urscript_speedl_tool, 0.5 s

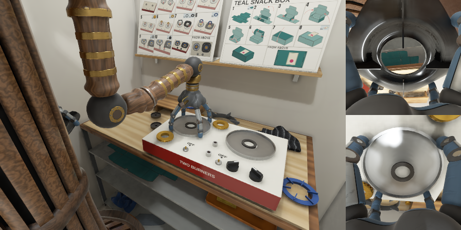R 85 448 755, 0 100 0, -31 0 95, 190, tips 0 -107 179, 104 -1 179, 0 102 180, -105 -2 179. L -562 417 666, 12 98 13, -99 12 -5, 195, tips 0 126 167, 127 0 167, 0 -127 167, -127 0 167. Base. Camera 1362, -1 47 88, 100 1 0

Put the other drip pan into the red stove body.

speedl(in_tool([-0.001, 0.001, 0.002, 0.00, 0.00, 0.00]), a=5) # right
rq_move(0) # right
set_thumb([0.000, -0.035, -0.006]) # right
set_index([0.075, -0.008, -0.009]) # right
set_middle([0.000, 0.069, -0.007]) # right
set_ring([-0.075, -0.005, -0.009]) # right
speedl(in_tool([0.000, 0.000, 0.000, 0.00, 0.00, 0.00]), a=5) # left
rq_move(0) # left
set_thumb([0.000, 0.002, 0.000]) # left
set_index([0.000, 0.000, 0.000]) # left
set_middle([0.000, 0.000, 0.000]) # left
set_ring([0.002, 0.000, 0.000]) # left
set_base([0.000, 0.000, 0.000])
